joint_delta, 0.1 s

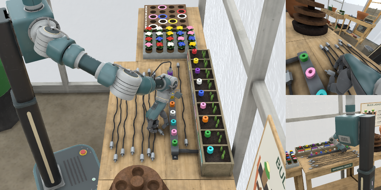R joints 66 51 -102 78 77 -99 -149, 423 -396 12, 7 -37 -93, -99 -15 -1, 15, tips 17 26 106, 17 68 108, 6 44 74, -10 40 66, -21 39 59. Torso joints 762. Base. Camera -40 -1353 1192, 28 69 -67, 92 -40 -3

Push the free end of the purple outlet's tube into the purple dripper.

R485487499475494517492501t500500500i500500501m500500500r500500500l500500500 B500500500
